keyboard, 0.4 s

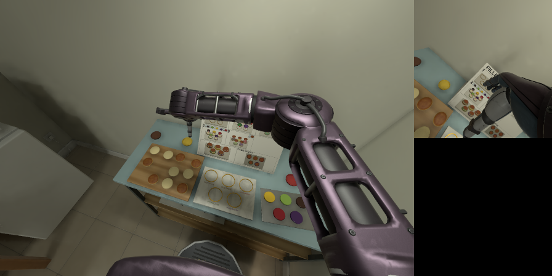R -48 428 411, 0 100 0, 28 0 96, 81, tips 13 -10 103, 18 89 104, 3 90 105, -11 90 102, -24 88 86. Base. Camera 739, 0 78 63, 100 0 0

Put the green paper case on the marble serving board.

> f28
